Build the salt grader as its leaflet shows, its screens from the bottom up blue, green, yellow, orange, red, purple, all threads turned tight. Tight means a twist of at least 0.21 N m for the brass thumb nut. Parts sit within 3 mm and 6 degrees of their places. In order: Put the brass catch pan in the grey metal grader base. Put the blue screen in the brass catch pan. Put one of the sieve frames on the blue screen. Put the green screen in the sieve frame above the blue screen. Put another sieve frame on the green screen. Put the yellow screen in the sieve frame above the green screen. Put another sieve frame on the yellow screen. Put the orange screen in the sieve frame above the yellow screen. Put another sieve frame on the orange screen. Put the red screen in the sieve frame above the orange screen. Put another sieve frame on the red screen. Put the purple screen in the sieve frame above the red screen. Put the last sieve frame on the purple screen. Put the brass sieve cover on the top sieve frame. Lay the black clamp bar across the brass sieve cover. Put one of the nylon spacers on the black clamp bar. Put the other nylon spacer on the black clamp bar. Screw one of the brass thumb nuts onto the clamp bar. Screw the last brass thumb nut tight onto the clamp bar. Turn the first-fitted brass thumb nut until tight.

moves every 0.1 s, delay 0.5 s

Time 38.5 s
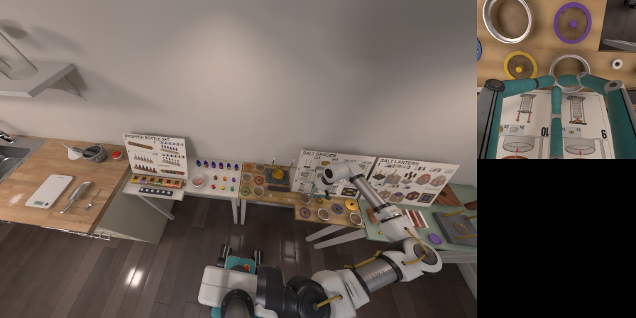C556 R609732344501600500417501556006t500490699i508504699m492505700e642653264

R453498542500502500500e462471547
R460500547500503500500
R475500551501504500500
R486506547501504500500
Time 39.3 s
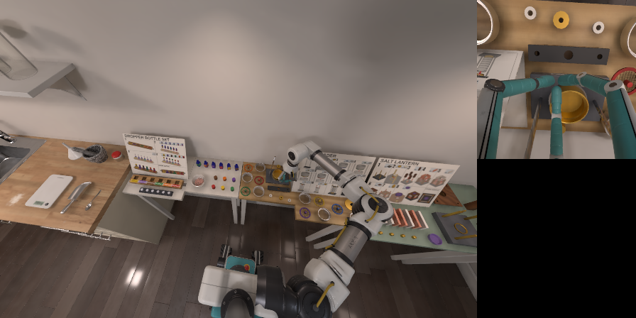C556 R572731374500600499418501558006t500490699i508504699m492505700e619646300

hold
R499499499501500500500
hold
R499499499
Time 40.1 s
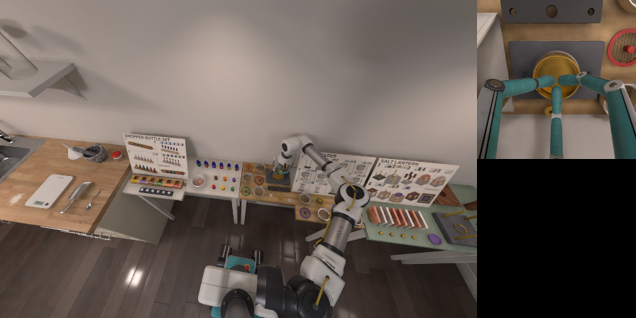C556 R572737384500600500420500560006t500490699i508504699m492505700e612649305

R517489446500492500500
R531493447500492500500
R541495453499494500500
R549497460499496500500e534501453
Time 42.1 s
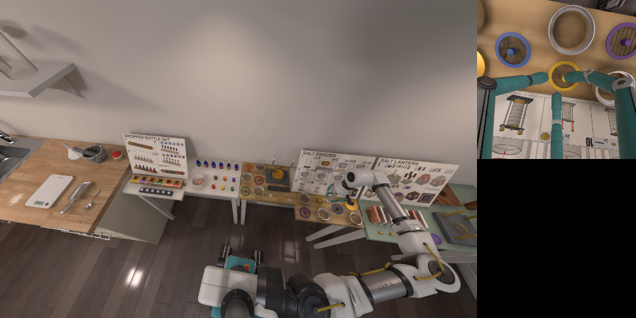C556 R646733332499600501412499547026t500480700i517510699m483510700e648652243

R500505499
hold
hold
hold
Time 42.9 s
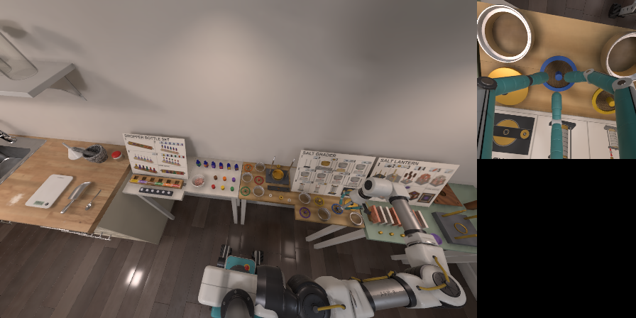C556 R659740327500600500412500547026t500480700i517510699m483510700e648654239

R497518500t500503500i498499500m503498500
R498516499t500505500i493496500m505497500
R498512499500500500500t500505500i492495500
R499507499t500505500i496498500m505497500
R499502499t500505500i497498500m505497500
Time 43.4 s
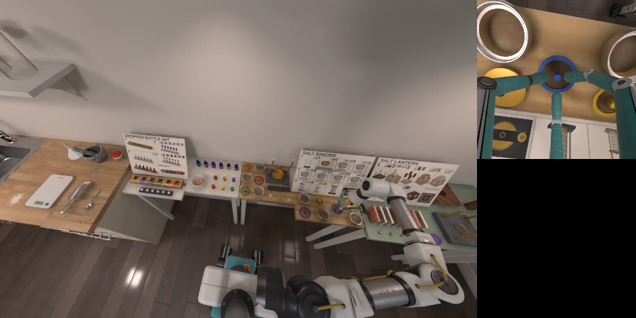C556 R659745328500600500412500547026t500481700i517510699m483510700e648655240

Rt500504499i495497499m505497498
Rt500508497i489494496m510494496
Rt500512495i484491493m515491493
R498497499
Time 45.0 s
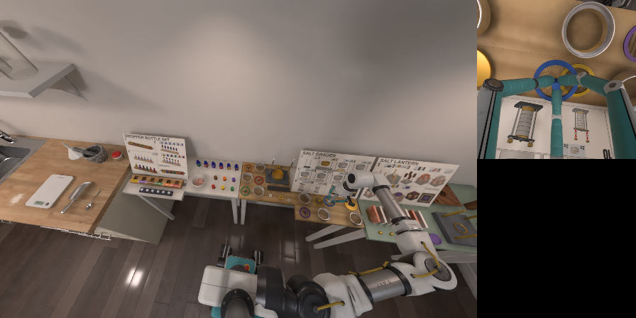C556 R635736339500600500412500548007t500490699i508505699m491506699e646651250

R442492521
R441493522500501500500
R442494524501502500500
R443494526
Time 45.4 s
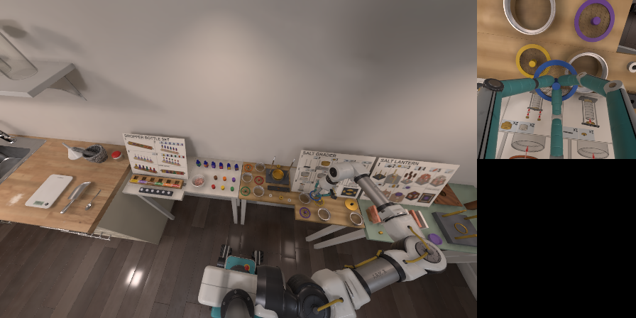C556 R614733346500600500413500549007t500490699i508505699m491506699e643648261

R446495529501503501500t500510497i485492494e474495542
R449496533500504501500e470496544
R455498540500505500500e464498546
R462501545500505500500
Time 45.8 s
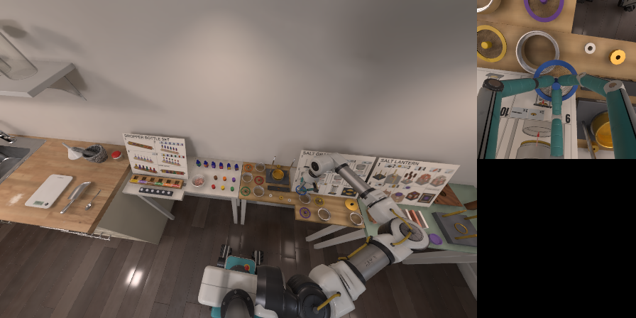C556 R593731355500600500414500550007t500490699i508505699m491506699e636646276

R475502548501506500500
R487506545501506500500
R497511532
R500515518501502500500
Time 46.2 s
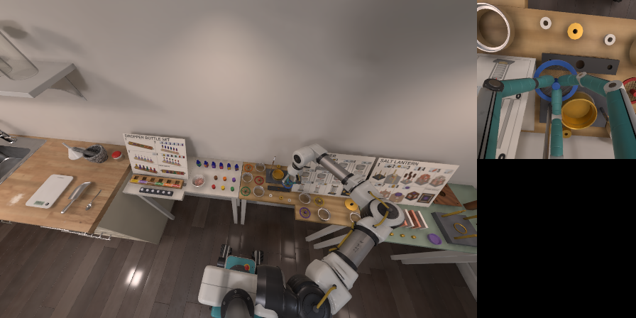C556 R575731368500600499416501555007t500490699i508504699m491506699e625645292

R501511507
hold
hold
R499498499501500500500
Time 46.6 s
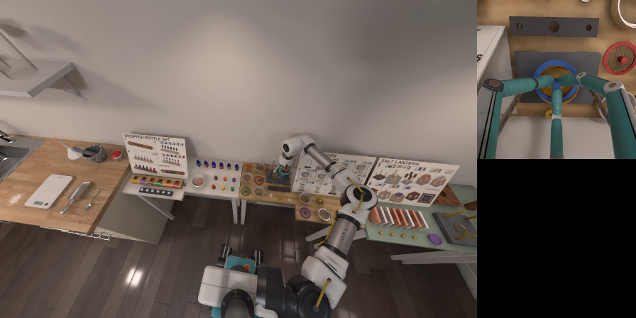C556 R571733382500600499420501560007t500490699i508504699m491506699e613647304

hold
R499499499
R498501498
R497502497i485492493m514490494
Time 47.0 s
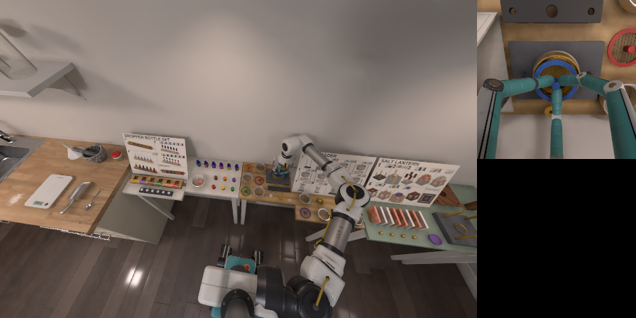C556 R572736384500600499420500560007t500490699i508504699m491506699e612649305

R497503497
R498504498
R499504499
R499504499
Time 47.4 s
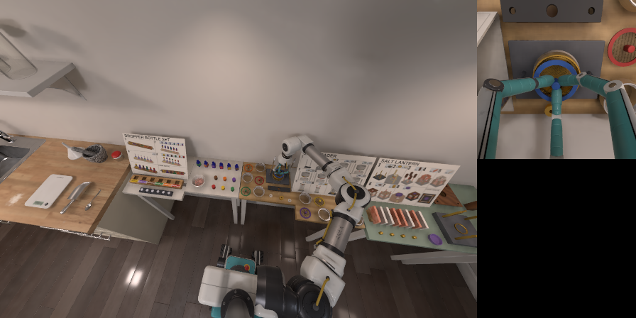C556 R571737384500600500420500560007t500490699i508504699m491506699e612649305

R499504499
R498504499
hold
hold
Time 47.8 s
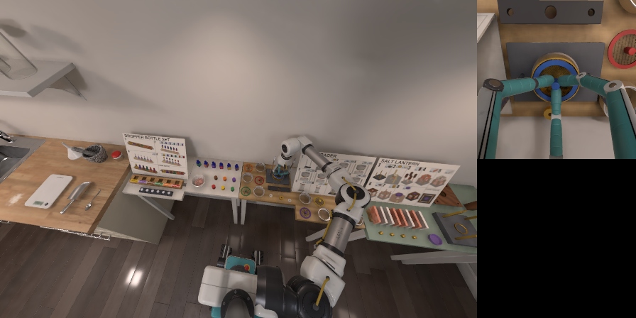C556 R571738383500600500420500560007t500489699i507504699m490505699e612650305

hold
Rt500508497i489494495m511494495
Rt500503499i496498499m504498499
Rt500499500i501500500m499500500
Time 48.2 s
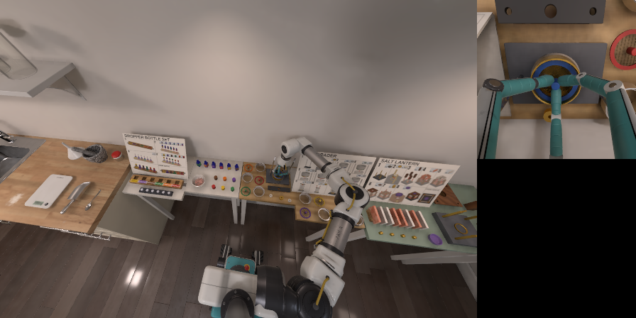C556 R571740383500600500420500560007t500489699i507504699m490505699e612651305

Rt500499500i501501500m499500500
Rt500498500i501501500m499501500
Rt500498500i502501500m498501500
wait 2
R499497499t500498500i502501500m498501500
R499489498t500492500i508505500m492505500
R498480494t500487500i513507500m488507500
R496476480503498500500t500484500i515509500m486508500
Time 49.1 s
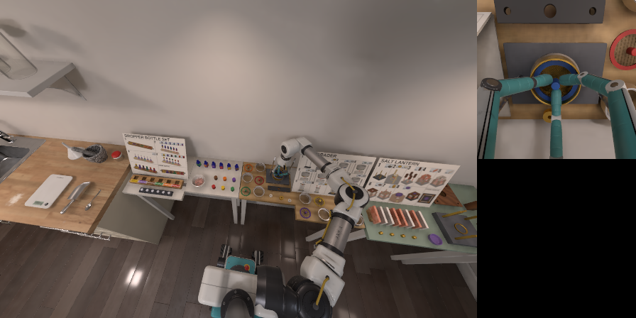C556 R571740383500600500420500560014t500486699i511506699m488507699e612651305

R492477464505496499500t500484500i515509500m486508500
R484481451507493499500t500484500i515509500m486509500
R475484447508491498500t500484500i515509500m486509500
R465489458507488497500t500489500e510487487
R458492474505485495500e494488504
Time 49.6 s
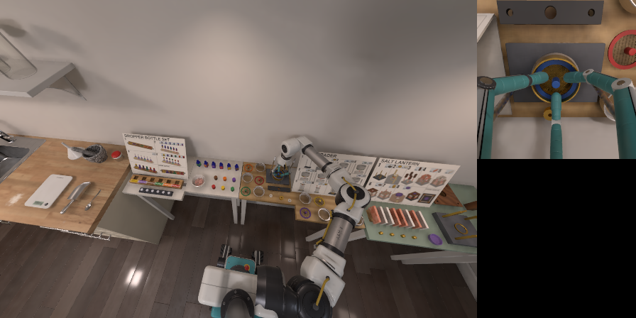C556 R571735381500600501420499560043t500472699i524514699m475514699e615648303

R452496495502482494500e475490523
R449498512500480493500m499500500e464495533
R450498528499479493500e453497539
R452498537499479493500
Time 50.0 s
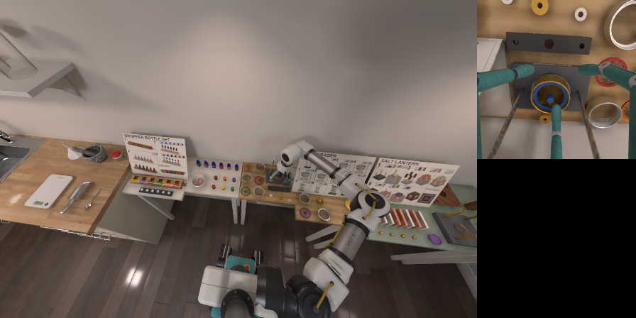C556 R563729365501599512414495550085t500451699i542525699m458524699e623643294

R458501544498479494500
R466502548498479495500
R483505551498479496500
R499507550498480497500
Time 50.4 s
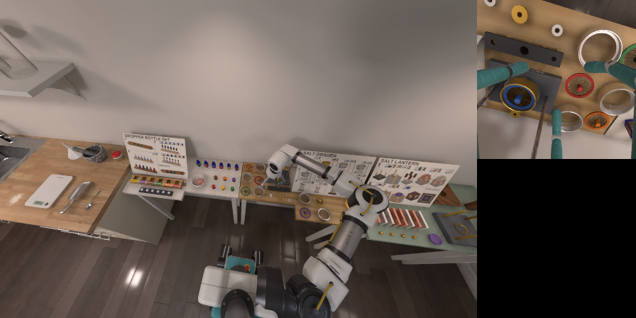C556 R548728366506599514405501531087t500450699i543525699m457525699e611639305

R516512546499483499500
R525517538499487501500
R523522525500492501500
R514522512501496501500
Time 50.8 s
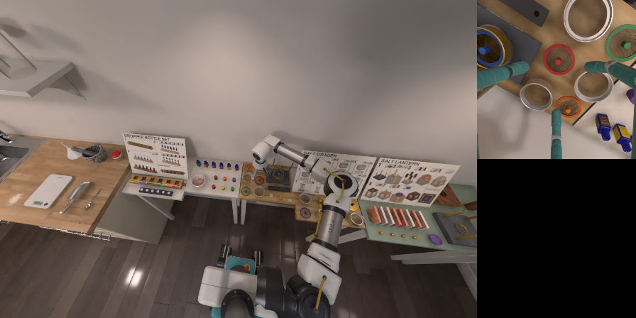C556 R535728382509599513401509504087t500450699i543525699m457525699e593641316

R505515504
R501506500501499500500
hold
hold
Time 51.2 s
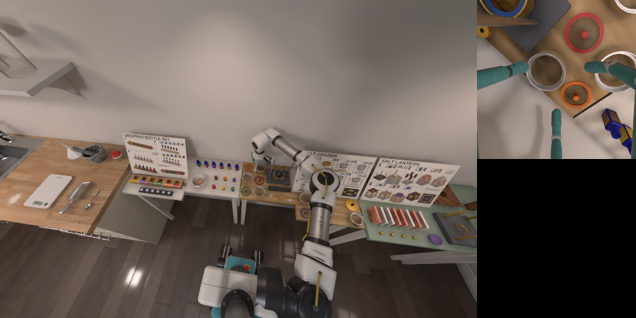C556 R540734398508599511402509484087t500450699i543525699m457525699e588649319

hold
R498508499
R498517499t500503500i498498500m503499500
R498521499t500505500i496497500m504498500
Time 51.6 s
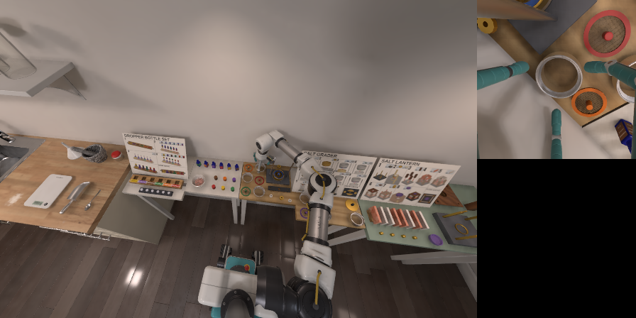C556 R542739400507599512402509481087t500450699i543525699m457525699e588651319

R498517499t500505500i496497500m504498500
R499509499t500505500i496498500m504497500
Rt500505500i496498500m504497500
Rt500502500i498499500m502499500
Rt500505499i493496499m508496499
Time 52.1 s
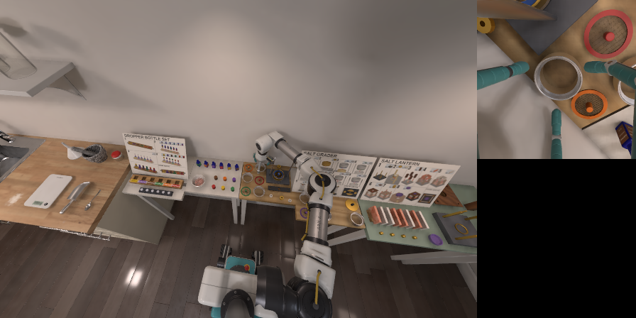C556 R542743400507599512402509481084t500452699i542524699m458524699e588654319

Rt500510499i486492498m514492498
R498497499t500512498i484491497m516491497
R497487497500499499500
R496476493500497499500
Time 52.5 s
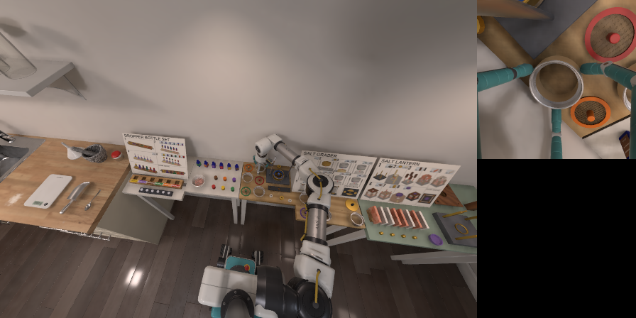C556 R542747400507599512402509481072t500458699i537521699m463522699e587655319

R493469484500491498500m515491497
R490470474499485497500
R489475467498481496500
R489479465498480495500e511480493
R491483464497479495500
R493485463497479496500
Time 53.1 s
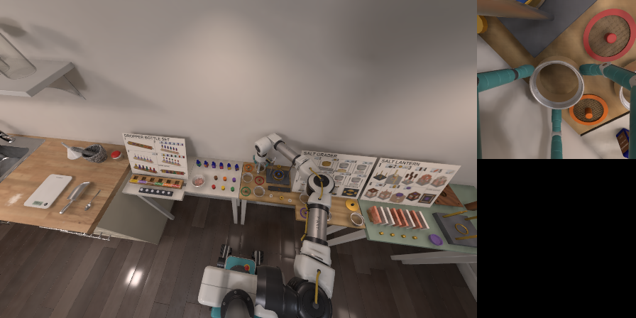C556 R541742398507599513403510479071t500459699i536521699m464521699e589651318

R498487460497479497500
R505487459497480497500
R517487459497482498500
R528488463497486499500
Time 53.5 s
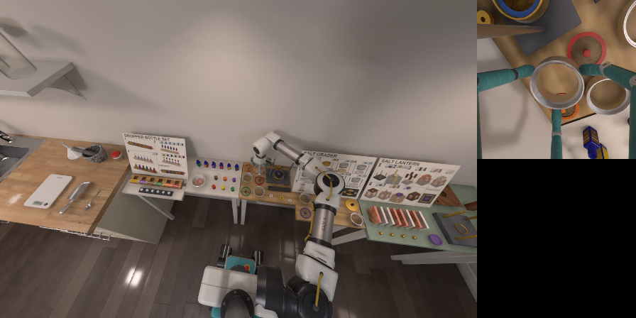C556 R538733386510599513413515453071t500459699i536521699m464521699e594644316

R535492475497492501500
R537495490498499502500
R537499508498508504500
R537501522499515504500
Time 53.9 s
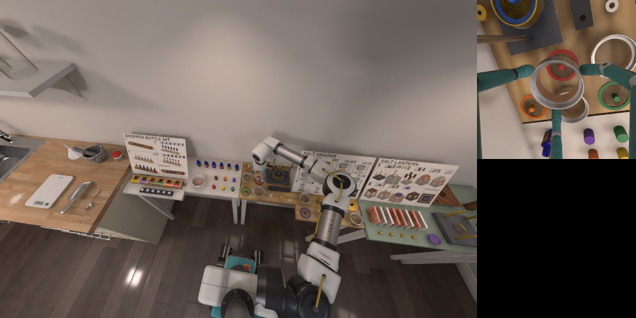C556 R540729372510599513428516432071t500459699i536521699m464521699e603640311

R536502529499520504500
R534503531500521504500
R531505529500520504500
R527506527501518503500
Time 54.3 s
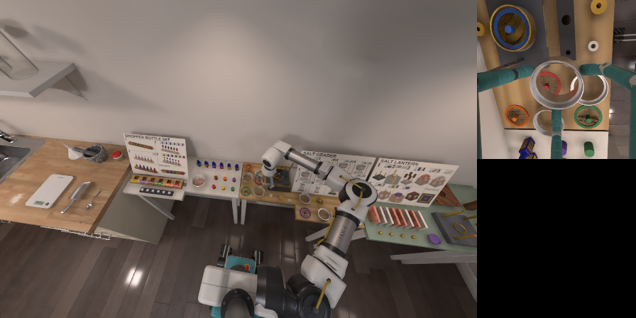C556 R553727367507599511430513429071t500459699i536521699m464521699e615641303

R519510520501513502500
R515513515501510501500t500507499i481492497m508480498
R511512509500506500500i480493497m506476498
Ri478493496
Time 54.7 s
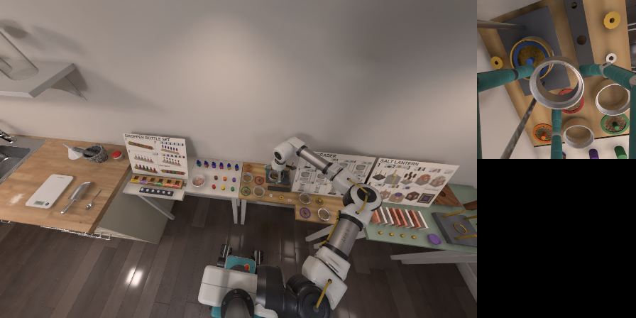C556 R566729378504600508414507449071t500459699i536521699m464521699e616645302

R505502501
Ri482492497m510479498
hold
hold
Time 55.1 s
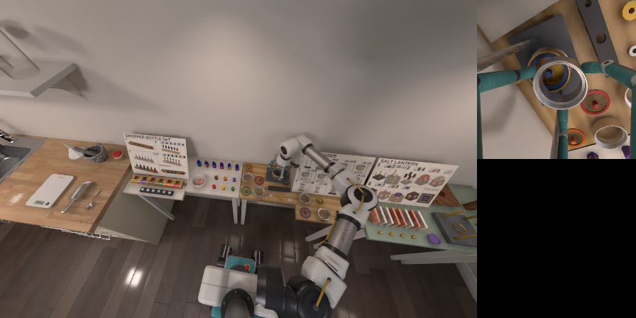C556 R571732384502600508409505459072t500462698i539522699m467528699e617648303

hold
hold
R506501502
R508502502
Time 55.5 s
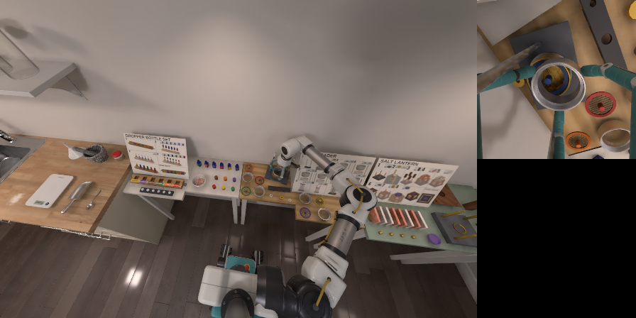C556 R571733384502600509409506459071t500461698i536524699m463526699e617648303

R510503503
R510504503
R507504503t500508499i484493498m510479497
R496498499499500500500
Ri486493498m513485497
hold
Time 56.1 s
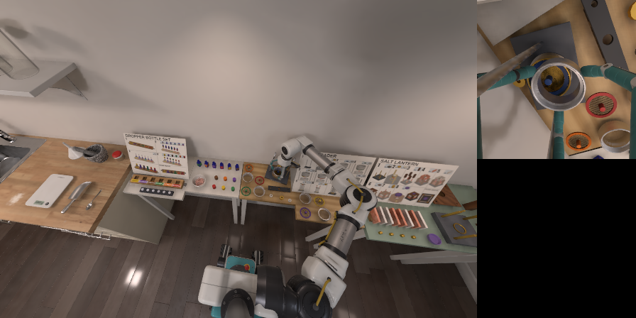C556 R573734384503600508409506459071t500461698i536523699m464525699e617648303

Ri488492498m514488497
hold
hold
R495493500499498499500
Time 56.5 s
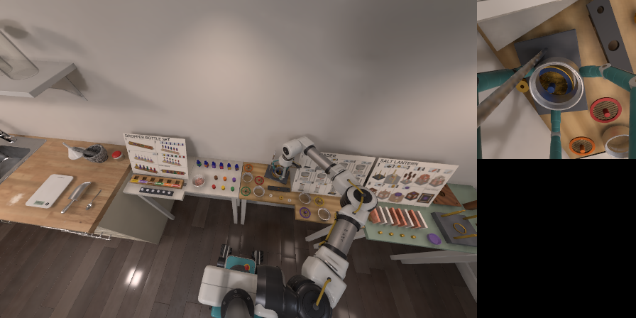C556 R573735384503600509409506458071t500458699i534523699m461519700e617649302

R495491499499496499500
R494490497499493499500
R494491496499493499500m514489496
R496494496499494499500i488492497m516489496
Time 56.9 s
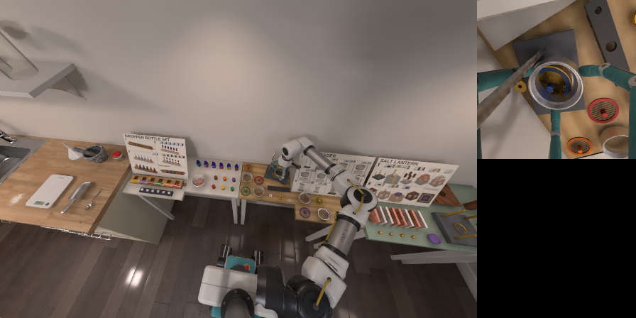C556 R572735384502600509409506459071t500458699i535521699m462520700e616648302

hold
Ri489491498m517490497
R499498499
hold
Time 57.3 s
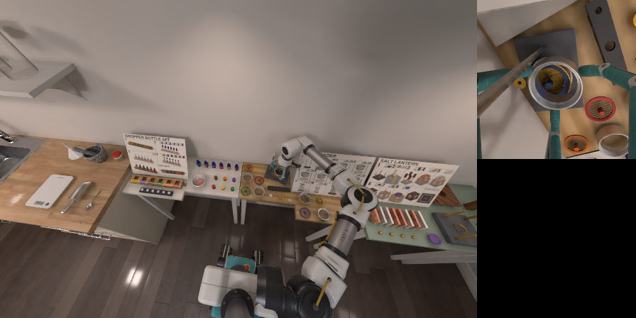C556 R571732383503600509413506452071t500458699i534522699m461519700e616647302

R497498499
R490496496502500496500
R482495492505502493500
R479494487507507492500
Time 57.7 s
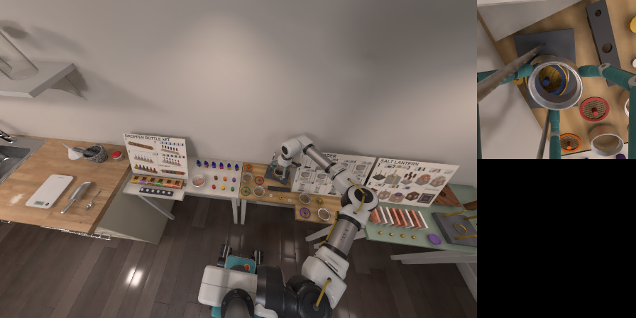C556 R571732383503600508414506450071t500458699i535521699m462520699e616647302

R481494485508513494500
R488495486508516498500
R495496489508518501500
R501497491507519504500i488491498m516490497
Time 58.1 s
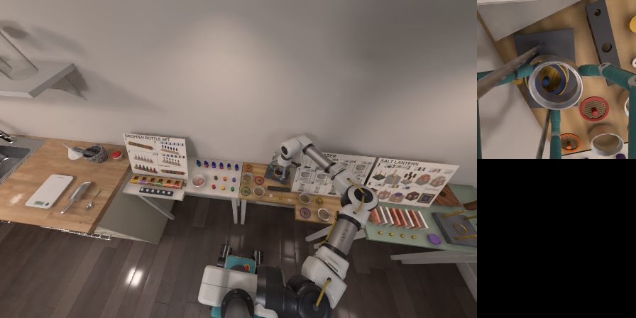C556 R569731382507599510414511450071t500458699i535521699m462520699e615645302

R504497493506520507500
R506497495505520508500
R506497496504520509500
R506498498503521509500e511503489
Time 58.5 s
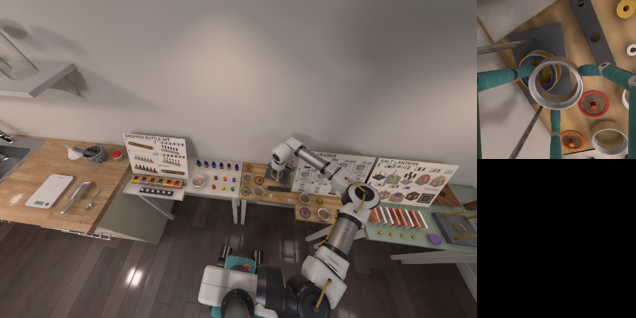C556 R565730378514597518408519466071t500458699i535521699m462520699e616642302

R506498500502521509500
R506497503501521508500
R505497505499521508500
R504497507498521507500
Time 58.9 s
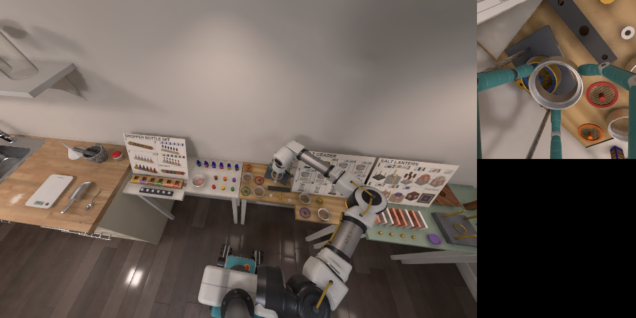C556 R567729376510597522401511494071t500458699i535520699m463521699e621643297

R504497510497521506500
R503497511496521505500
R502498513495521505500
R502499514494521504500
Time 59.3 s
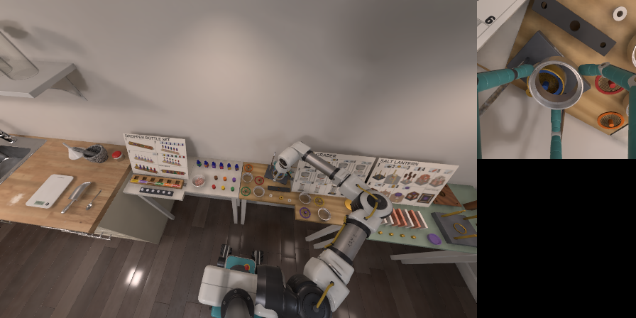C556 R569729377506597522402502518071t500458699i535520699m463521699e623644296

R502500515494520502500
R500500516493520500500
R499503515493518498500
R499509512494515498500t499511499i488491497m516490497
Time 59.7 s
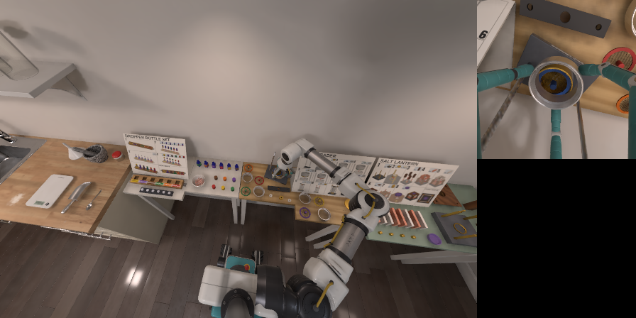C556 R570729381503599515412495547071t500458699i535520699m463521699e620646299

R499513508496510498500
R499510504
R499504501500502499500
hold
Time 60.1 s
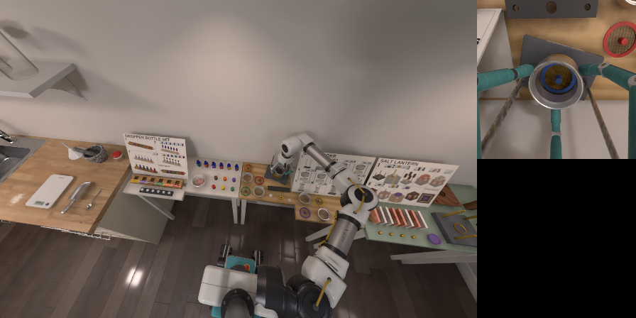C556 R571730387504600505427500568071t500458699i535520699m463521699e612647306

R499498499
hold
hold
R499500500
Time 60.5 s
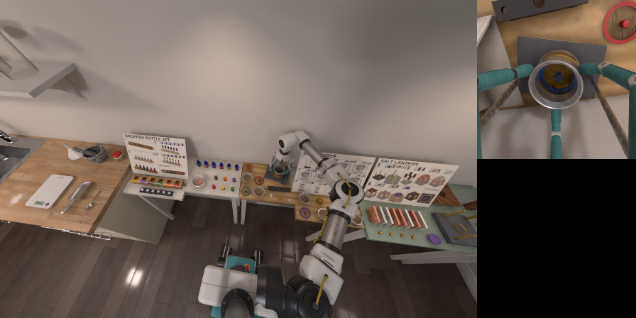C556 R571734388506600501433504574071t500457699i536520699m463521699e607649309

R500502500
R499504500i488493498
R499504500
R499504499
R499503499
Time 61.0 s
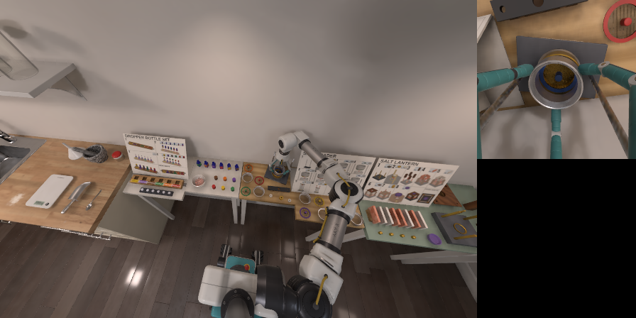C556 R572734389506600501433503575071t500457699i536520699m463521699e608649309

R499504499
R499503499
R499502499
hold
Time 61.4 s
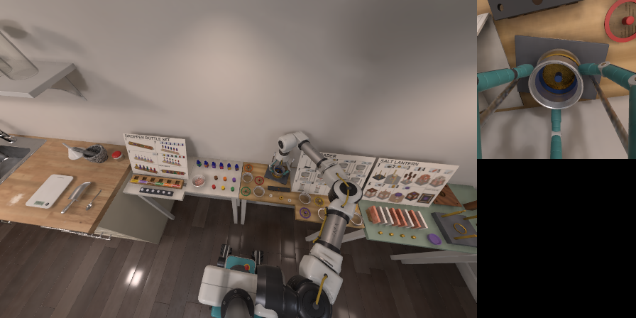C556 R572736389506600501433504574071t500458699i536520699m463521699e607650309

hold
hold
Rt500506499i494497499m507495499
Rt500499500i499500500m500500501
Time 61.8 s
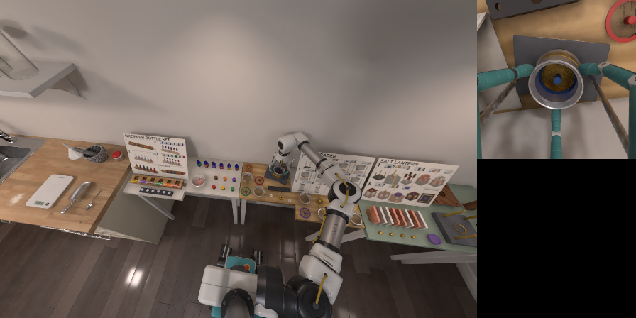C556 R572737389506600501433504574071t500458699i536520699m463521699e607651310

Ri501500500m499500500
Rt500498500i501500500m499501500
R499499499t500498500i501501500m499501500
Rt500497500i502501500m498501500
Rm498501500
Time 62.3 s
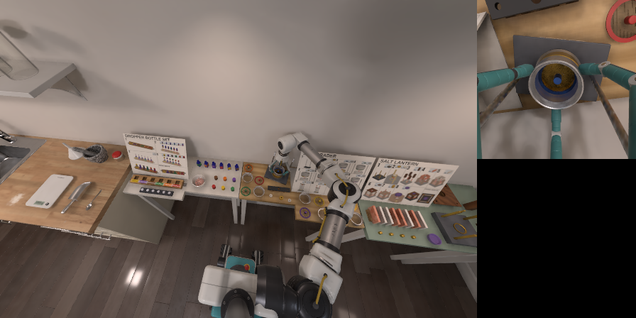C556 R572737389507600501433504574072t500457699i537521700m463521699e607651310

Ri502501500
Ri501501500m499501500
hold
Ri500501500
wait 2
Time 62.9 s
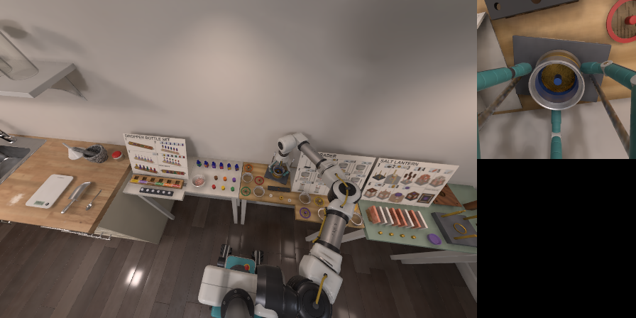C556 R572738389506600501433504574080t500453699i540523700m460523699e607651309

R499489499t500495500i505503500m495503500
R499480498t500489500i510506500m490506500
R498475493500500501500t500485500i513508500m487508500
R496477486501500502500t500486500i512507500m488507500
R492483478500498503500e515490488
R488487473500496503500
R486492472499495503500
R487495476499495503500
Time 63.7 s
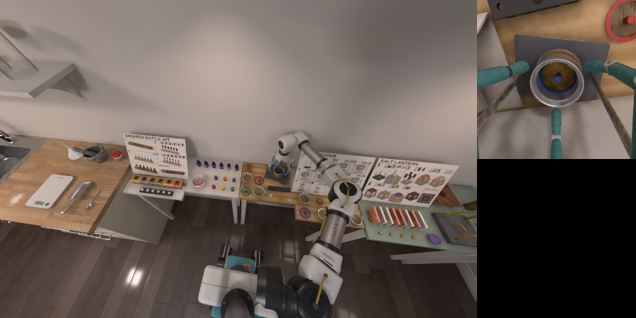C556 R572732388506600501433503574103t500442699i550529700m450529700e608649309

R491498484
R495499493499498502500
hold
hold
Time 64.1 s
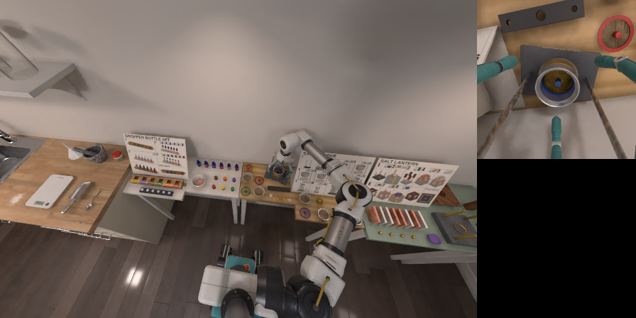C556 R568728380502600502430500572119t500434699i557533700m443533700e614645304

hold
hold
Rt500491500i508505499m492505499
Rt500472496i525514495m475514495
